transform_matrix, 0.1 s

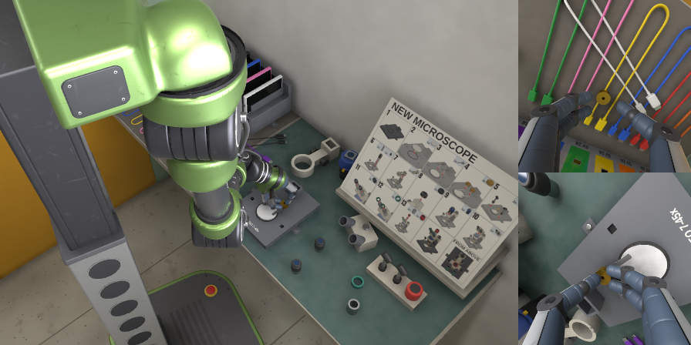R 389 52 774, 28 -11 -95, -88 38 -30, 8, tips 0 -14 143, 12 11 145, -12 12 145. L 254 641 770, 0 0 -100, -60 80 0, 33, tips 0 26 146, 12 -24 146, -12 -25 147. Base. Camera -59 -692 1991, 28 56 -78, 89 -45 0
right matrix: -0.391 -0.877 0.280 0.389 -0.920 0.376 -0.107 0.052 -0.011 -0.299 -0.954 0.774; gripper: 0.008; thumb: 0.000 -0.014 0.143; index: 0.012 0.011 0.145; middle: -0.012 0.012 0.145
left matrix: -0.801 -0.599 0.000 0.254 -0.599 0.801 -0.003 0.641 0.002 -0.003 -1.000 0.770; gripper: 0.033; thumb: 0.000 0.026 0.146; index: 0.012 -0.024 0.146; middle: -0.012 -0.025 0.147
base: 0.000 0.000 0.000

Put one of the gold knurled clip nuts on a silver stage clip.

right matrix: -0.392 -0.888 0.241 0.385 -0.920 0.382 -0.089 0.053 -0.013 -0.257 -0.966 0.773; gripper: 0.075; thumb: 0.000 -0.051 0.145; index: 0.012 0.049 0.147; middle: -0.012 0.049 0.147
left matrix: -0.800 -0.599 0.001 0.255 -0.599 0.800 -0.004 0.641 0.002 -0.003 -1.000 0.770
